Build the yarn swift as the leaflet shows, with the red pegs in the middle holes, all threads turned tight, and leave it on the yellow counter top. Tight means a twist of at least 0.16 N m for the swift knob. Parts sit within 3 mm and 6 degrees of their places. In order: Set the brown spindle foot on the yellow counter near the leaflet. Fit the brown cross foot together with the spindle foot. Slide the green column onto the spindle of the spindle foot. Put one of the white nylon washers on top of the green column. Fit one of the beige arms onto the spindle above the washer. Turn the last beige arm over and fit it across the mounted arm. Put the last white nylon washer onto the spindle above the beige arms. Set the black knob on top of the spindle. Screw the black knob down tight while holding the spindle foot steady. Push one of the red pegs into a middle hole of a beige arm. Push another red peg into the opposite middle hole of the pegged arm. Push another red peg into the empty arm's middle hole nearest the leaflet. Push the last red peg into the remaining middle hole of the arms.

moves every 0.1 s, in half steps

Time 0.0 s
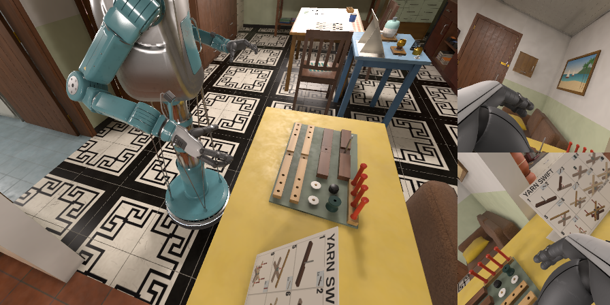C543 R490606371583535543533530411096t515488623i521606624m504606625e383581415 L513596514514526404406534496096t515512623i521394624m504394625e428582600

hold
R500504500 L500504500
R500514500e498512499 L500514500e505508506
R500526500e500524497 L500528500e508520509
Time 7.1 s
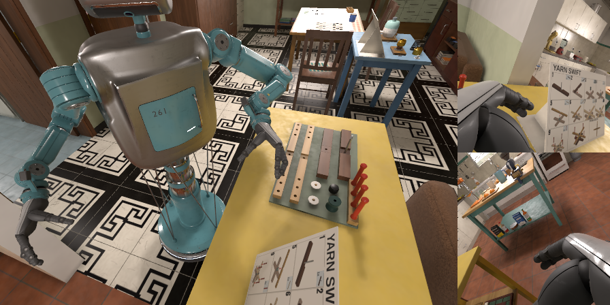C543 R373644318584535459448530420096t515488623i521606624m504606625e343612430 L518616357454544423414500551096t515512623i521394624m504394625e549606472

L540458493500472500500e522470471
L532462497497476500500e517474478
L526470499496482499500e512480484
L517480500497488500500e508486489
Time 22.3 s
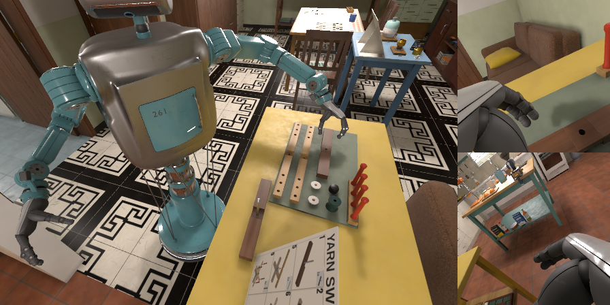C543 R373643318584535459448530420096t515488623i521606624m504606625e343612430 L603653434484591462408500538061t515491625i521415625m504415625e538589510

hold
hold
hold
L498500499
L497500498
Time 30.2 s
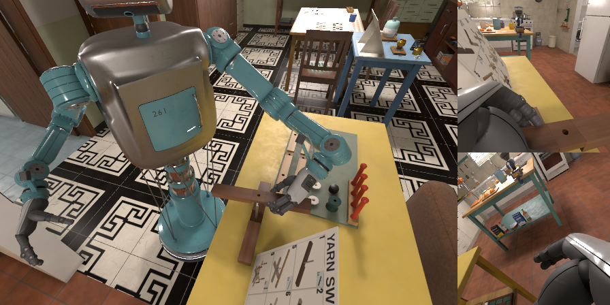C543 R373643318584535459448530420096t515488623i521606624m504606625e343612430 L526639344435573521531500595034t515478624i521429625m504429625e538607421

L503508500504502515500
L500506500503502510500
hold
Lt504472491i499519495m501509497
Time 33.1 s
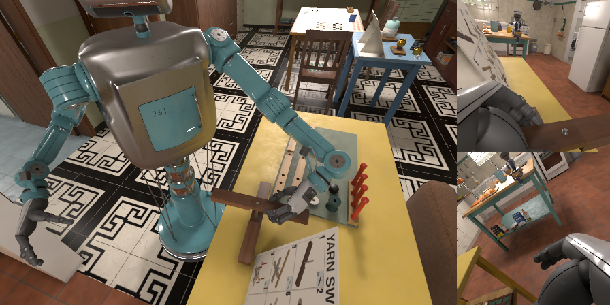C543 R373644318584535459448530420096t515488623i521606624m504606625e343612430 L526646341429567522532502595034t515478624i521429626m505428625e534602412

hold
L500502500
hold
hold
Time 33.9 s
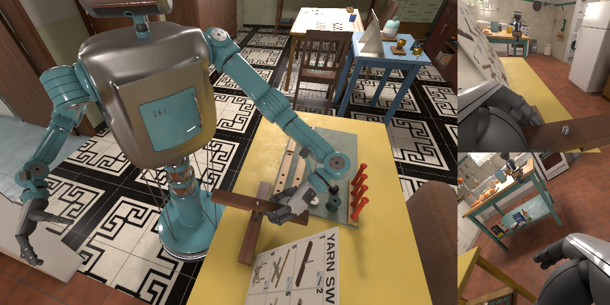C543 R373643318584535459448530420096t515488623i521606624m504606625e343612430 L526647341429567522532503595034t515478624i521429626m505428625e533602411

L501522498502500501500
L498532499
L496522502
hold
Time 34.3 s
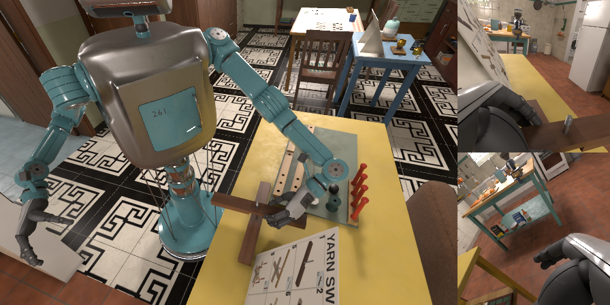C543 R373644318584535459448530420096t515488623i521606624m504606625e343612430 L525652341429567522532503595034t515478624i521429626m505428625e530597405

hold
hold
hold
L500500500t501484496i500511497m500505498e504514511
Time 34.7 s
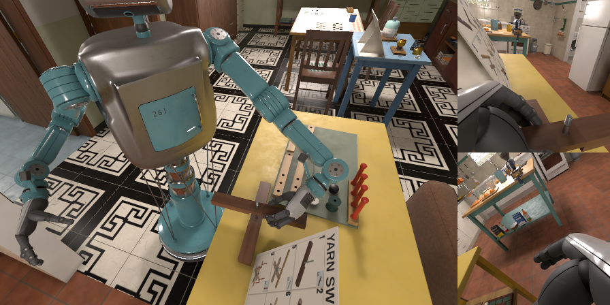C543 R373644318584535459448530420096t515488623i521606624m504606625e343612430 L525651341429567522532503595034t515478624i521429626m505428625e530597405

L500500500500500500500t500499500i500501500m500501500e508522519
L502500501t500501500i500499500m500499500e505512514
L503492500t500501500i500498500m500498500e502498501
L508482496t500501500i500498500m500498500e499480494
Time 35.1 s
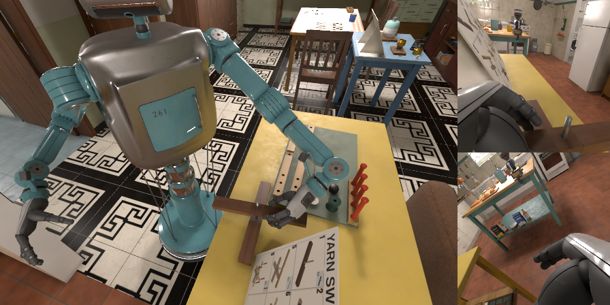C543 R373643318584535459448530420096t515488623i521606624m504606625e343612430 L526651341429567522532503595038t515480624i521427626m504427625e531599407

L514470495t500502500i500497500m500497500e502472487
L519450494t500508500i500493500m500492500e514486505
L516436495t500509500i500491500m500492500e522500521
L511454498t500507500
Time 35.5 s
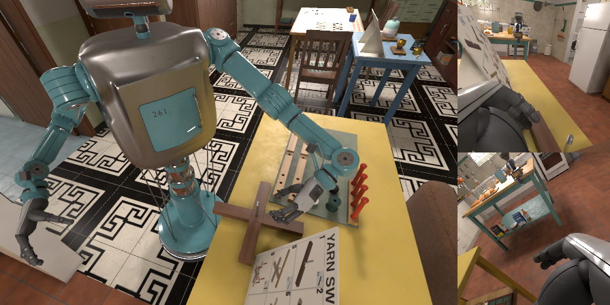C543 R373643318584535459448530420096t515488623i521606624m504606625e343612430 L529640340429567522532502595053t515487624i521419626m504419625e534596408

L503482500t500503500i500497500
hold
hold
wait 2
L503498500503498500500
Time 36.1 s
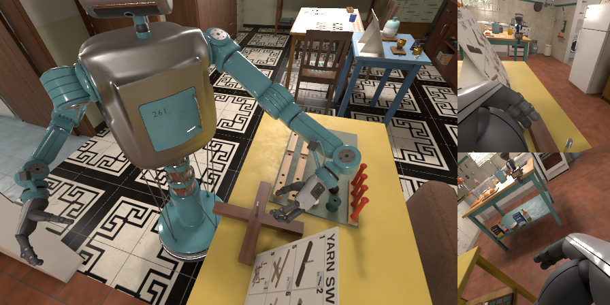C543 R373643318584535459448530420096t515488623i521606624m504606625e343612430 L529639340429567522532502595056t515489624i521418626m504418625e535596409

L509496502507496498500
L519492504510492493500
L526488505514488491500
L534486505518484489500
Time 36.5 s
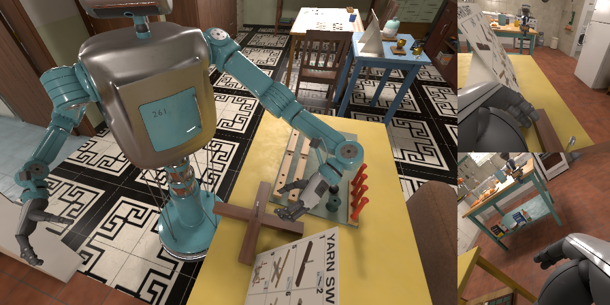C543 R373643318584535459448530420096t515488623i521606624m504606625e343612430 L533638341431568524527494596056t515489624i521418626m504418625e537596411

L538482506521480486500
L544478508523474482500
L547474510524468481500
L550470513526462479500
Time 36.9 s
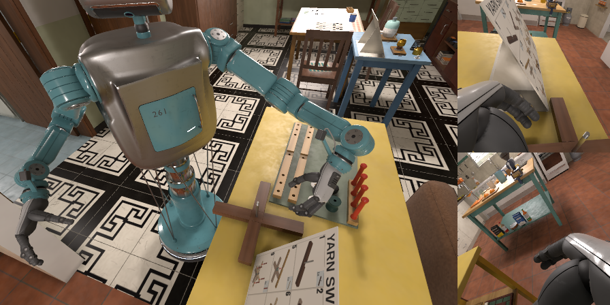C543 R373643318584535459448530420096t515488623i521606624m504606625e343612430 L542633342435572523507476597056t515489624i521418626m504418625e542595417

L553468512522458477500
L552464514520452477500
L549460514515448476500
L548456516510444477500
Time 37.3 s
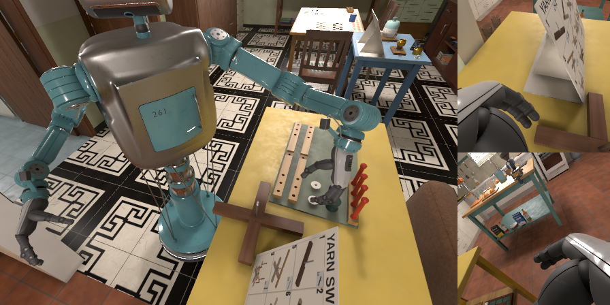C543 R373643318584535459448530420096t515488623i521606624m504606625e343612430 L553626345442580513469464588056t515489624i521418626m504418625e549594426

L542452517504442478500
L536448519497440478500e525490556
L528446519490442480500e526486559
L522444521483444482500e523484560
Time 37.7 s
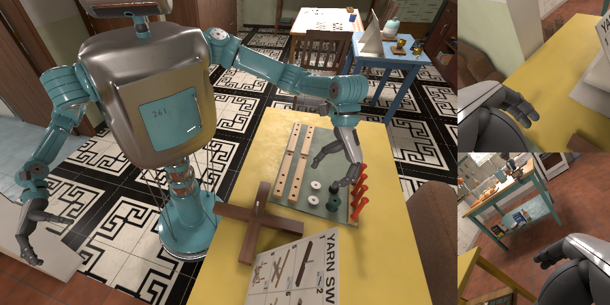C543 R373643318584535459449530420096t515488623i521606624m504606625e343612430 L562615348456589488430474567056t515489624i521418626m504418625e554591438

L510442523478448486500e520484557
L500440523471452488500e515484556
L492444524469456492500e514484555
L485446524466462495500e512480554
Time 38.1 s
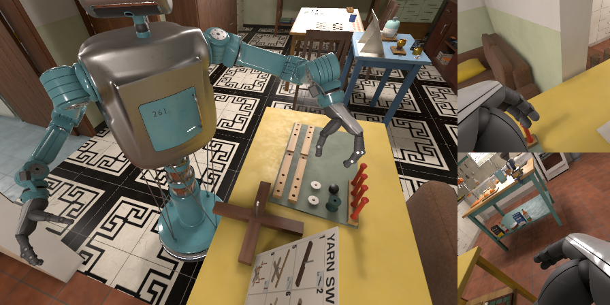C543 R373643318584535459448530420096t515488623i521606624m504606625e343612430 L564603352474587458409492540056t515489624i521418626m504418625e558588450

L479448524466470499500e508484549
L472452527466476502500e505486546
L468458526468480503500e503486542
L468464523470484503500e502486537
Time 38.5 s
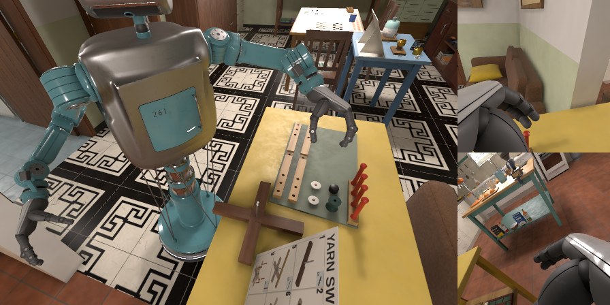C543 R373643318584535459448530420096t515488623i521606624m504606625e343612430 L559592356484573434403500523056t515489624i521418626m504418625e559585460

L469470522475488504500e502488531
L471476518476492505500e501490528
L475480516482496504500e500492523
L483486512488498503500e500494517
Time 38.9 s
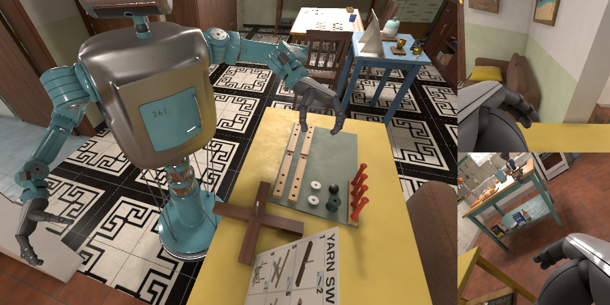C543 R373644318584535459448530420096t515488623i521606624m504606625e343612430 L553586360488561421401501516056t515489624i521418626m504418625e560582466

L490490507492498504500
L495496504
hold
hold
L501502498
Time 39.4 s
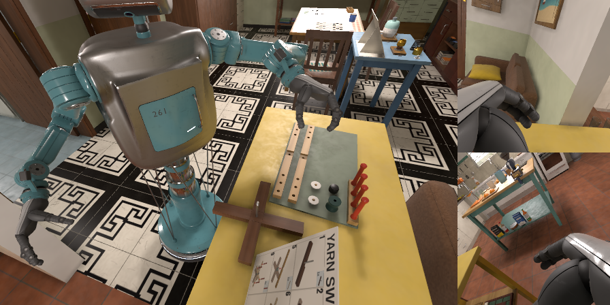C543 R373644318584535459448530420096t515488623i521606624m504606625e343612430 L551585361487557419401500515056t515489624i521418626m504418625e560582467

L506516499500498500500
L514536501501496498500
L524560501503492500500
L534580501503488500500
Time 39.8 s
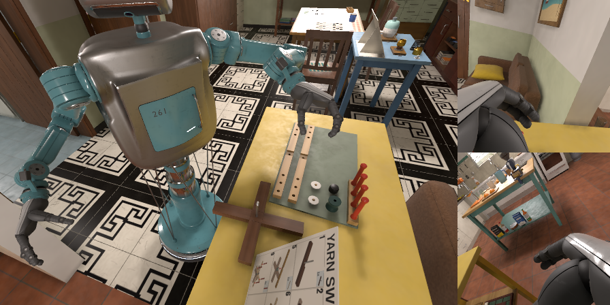C543 R373643318584535459448530420096t515488623i521606624m504606625e343612430 L554592361490558419401500512056t515489624i521418626m504418625e559584468

L538592499503488500500
L538596499503488500500e491526508
L539596502504486501500
L539594502504486501500
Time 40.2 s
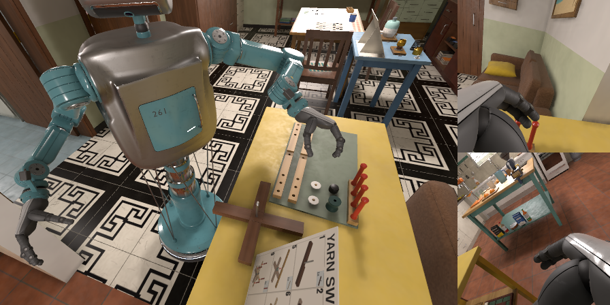C543 R373643318584535459448530420096t515488623i521606624m504606625e343612430 L563612361497560420400500503056t515489624i521418626m504418625e557591470

L540596500503488500500
L540596500503488500500
L537596500504486501500e488534486
L537594500504486501500e489534482
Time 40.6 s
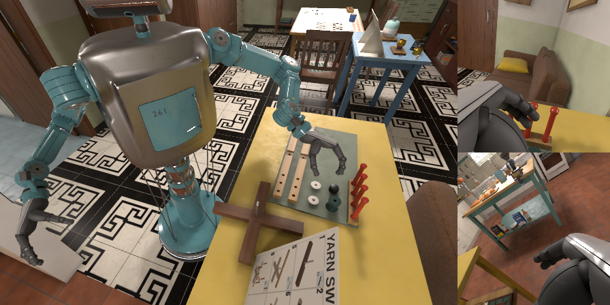C543 R373643318584535459448530420096t515488623i521606624m504606625e343612430 L571632361504562422400499494056t515489624i521418626m504418625e554598468

L538590499503486500500e486536479
L536586499503488500500e483536480
L527566500503490500500e486526482
L519544502503494500500
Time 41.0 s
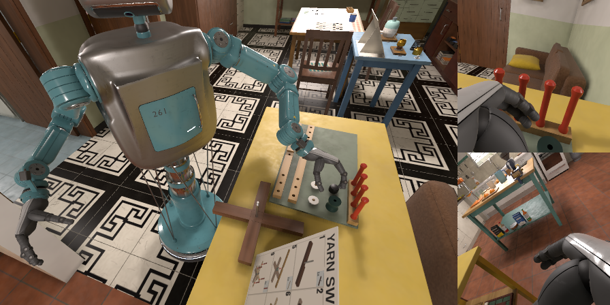C543 R373643318584535459448530420096t515488623i521606624m504606625e343612430 L579650361511564424401500486056t515489624i521418626m504418625e551605464

L510522500
hold
hold
hold
hold
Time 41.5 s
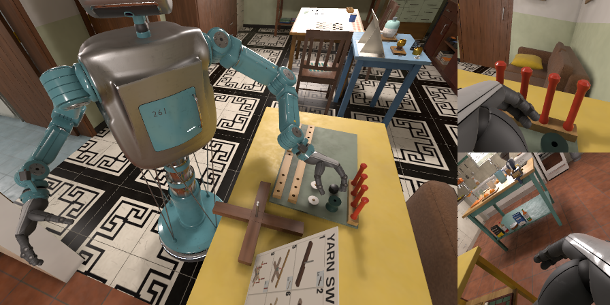C543 R373643318584535459448530420096t515488623i521606624m504606625e343612430 L580653361512564424401500484056t515489624i521418626m504418625e550606464

L502510491t500496500i500502500m500502500
L504522481500498500500t500494500i500505500m500505500
L504532475
L503534472498500499500t500495500i500505500m500505500
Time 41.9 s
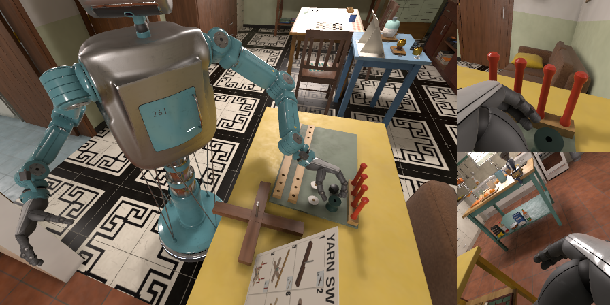C543 R373644318584535459448530420096t515488623i521606624m504606625e343612430 L581658357512564424401500484047t515484624i521422626m504422625e549609460

L503534480496500499500t500496500i500506500m500504500
L502526487494500498500t500496500i500506500m500504500
L502514494t500496500i500506500m500504500
Lt500496500i500506500m500504500
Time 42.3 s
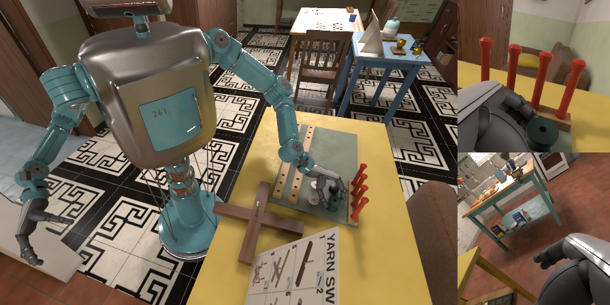C543 R373643318584535459448530420096t515488623i521606624m504606625e343612430 L581662354513562423401500484036t515479624i521429626m505427625e546613456

L500500500502500501500t500496500i500506500m500504500
Lt500496500i500506500m500504500
Lt500496500i500506500m500504500
L500500500503500500500t500501500i500501500m500504501
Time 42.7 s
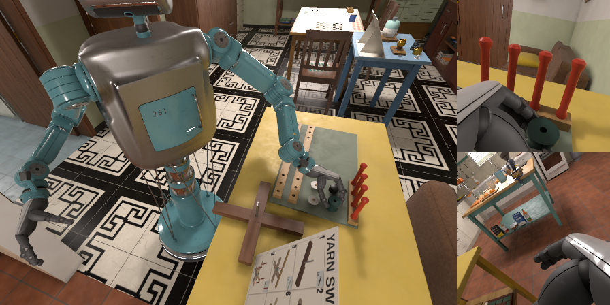C543 R373643318584535459448530420096t515488623i521606624m504606625e343612430 L581662354513563423401500484029t515477625i521434626m505431625e546613456

Lt500495499i500504499m499500500
L498500499502500501500t501487497i499509497m500502499
L498492499502500501500t502478495i499513496m500504498
L498478499t502477494i499515495m500506498
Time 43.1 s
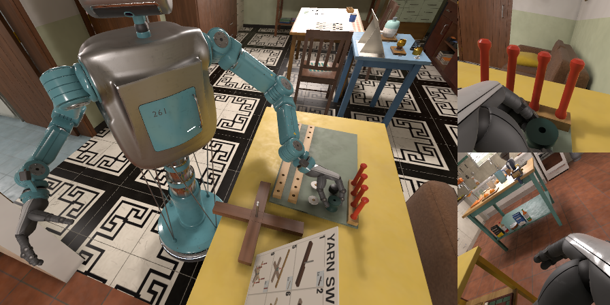C543 R373643318584535459448530420096t515488623i521606624m504606625e343612430 L581661354512564424401500484027t515475624i521435626m504432625e547612456

L496458499i500516495m500506498e515480506
L488442499500502500500e518474509
L471424496500504500500e519472512
L452412494500508500500e517472508
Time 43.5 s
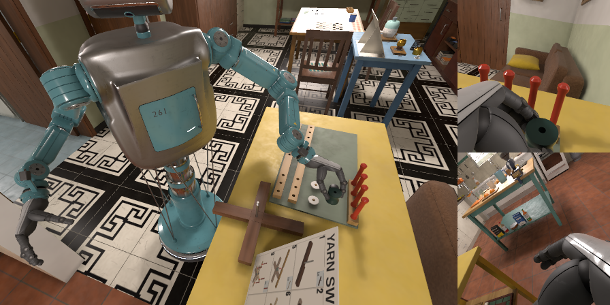C543 R373643318584535459448530420096t515488623i521606624m504606625e343612430 L577648354511564424401500486026t515475624i522435626m505433625e550607458

L433416490503512500500e513476502
L421426488503512500500e509484494
L408448486503514500500e502496484
L399468484503516500500e497508478
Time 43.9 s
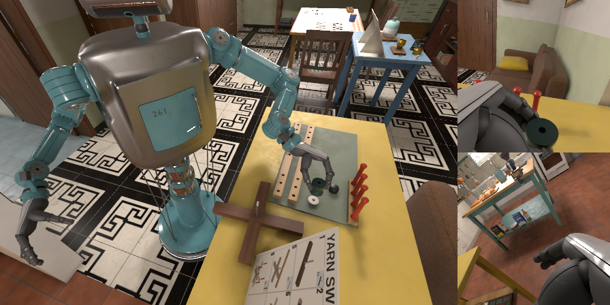C543 R373643318584535459448530420096t515488623i521606624m504606625e343612430 L559634351504566425400501495026t515475624i522436626m505433625e552604457

L395484484502518501500e490516473
L392494484502518501500e486520469
L392500484503518500500e480522463
L392500484503518500500e477524458
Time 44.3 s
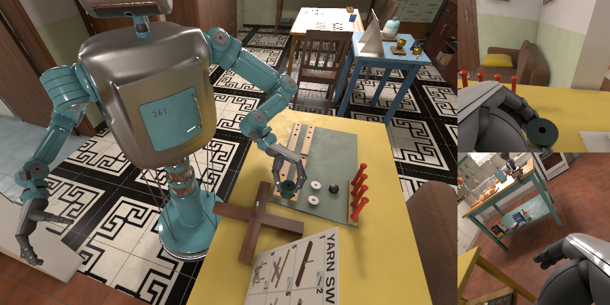C543 R373643318584535459448530420096t515488623i521606624m504606625e343612430 L535633348494567426400501508026t515475624i522436626m505433625e549608450

L393500482504518501500e475526454
L401504486503516502500e474524455
L430514490502512501500
L462524494
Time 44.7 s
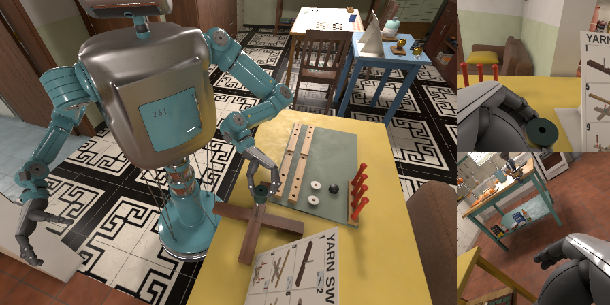C543 R373644318584535459448530420096t515488623i521606624m504606625e343612430 L517635346487568428402500518026t515475624i522436626m505433625e544613441

L487518498
L497508500500502500500
hold
hold
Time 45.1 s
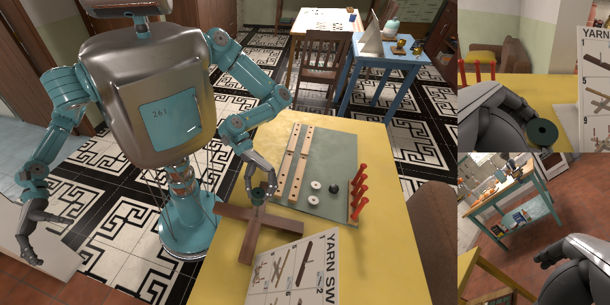C543 R373643318584535459448530420096t515488623i521606624m504606625e343612430 L516636346486568428402500519026t515475624i522436626m505433625e543614441

hold
L503502500
L504506498t503478494
L503508500
L502508501
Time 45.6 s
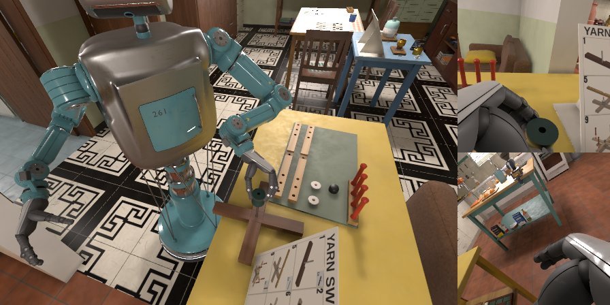C543 R373643318584535459448530420096t515488623i521606624m504606625e343612430 L517638346486568428402500519026t515475625i522435626m505433625e542615442

L500510500
L500514500
L500514500
L500516500
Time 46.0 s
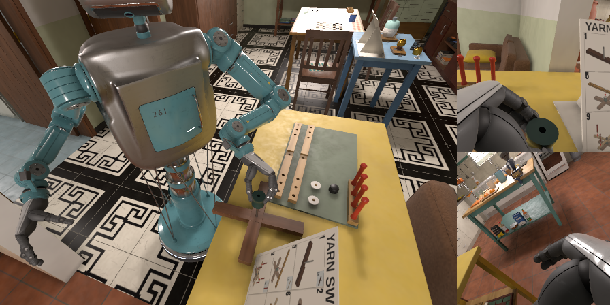C543 R373643318584535459448530420096t515488623i521606624m504606625e343612430 L517640346486568428402500519026t515476625i522435626m505433625e542616442

L500516500
L500514500
L500508500
L500504500
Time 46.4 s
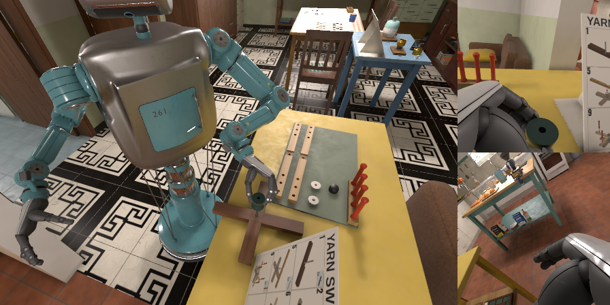C543 R373643318584535459448530420096t515488623i521606624m504606625e343612430 L517643346486568428402500519026t515476625i522435626m505433625e541617443

hold
hold
hold
L500516500e500500500
L500534500e495506504
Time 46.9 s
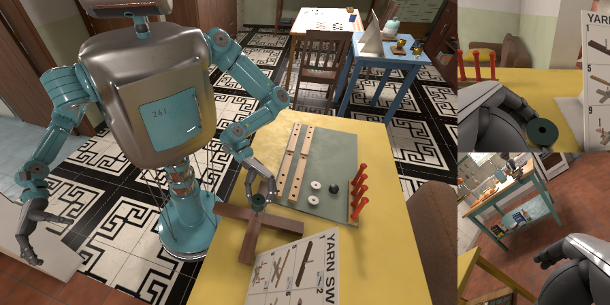C543 R373643318584535459448530420096t515488623i521606624m504606625e343612430 L517645345486568428402500519026t515476625i522435626m505433625e541617443

L499546502e490512507
L499550502e488514506
L499544502
L500534500
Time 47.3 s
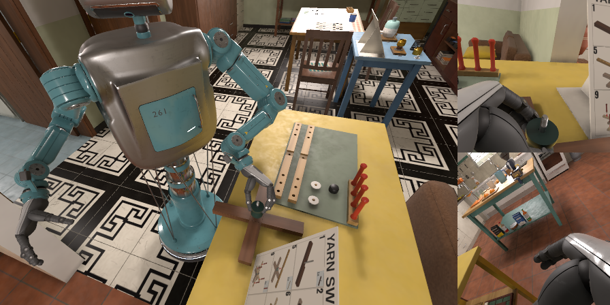C543 R373644318584535459448530420096t515488623i521606624m504606625e343612430 L517655346486568428402500519026t515475625i522435626m505433625e539619445

L500528500
L500524500
L497514500
hold
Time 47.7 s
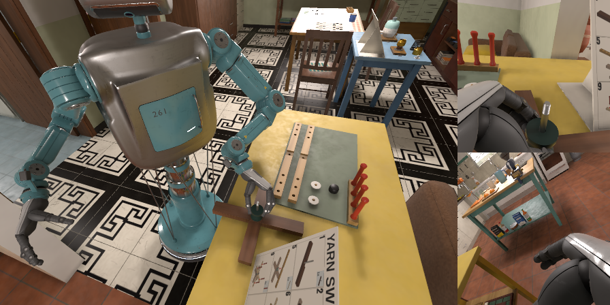C543 R373643318584535459448530420096t515488623i521606624m504606625e343612430 L516659346486568428402500519026t515475625i522435626m505433625e538621445

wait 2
L500500500500498500500t501488498i499508498m500502500
Lt500501500i500501500m500501500
L502498501i500499500m500499500
L502494504t500501500i500499500m500498500
